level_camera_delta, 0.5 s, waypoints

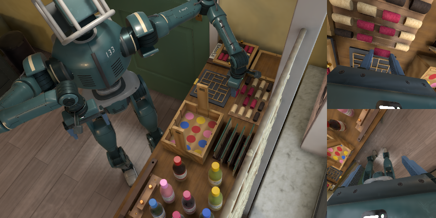R -375 870 526, 0 100 0, -91 0 -42, 110. L 189 1148 848, -1 100 1, -48 0 -88, 44. Base. Camera 1221, -11 82 55, 99 13 0

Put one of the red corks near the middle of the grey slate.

R500500500500500500500 L431499570495502504494 B500500500
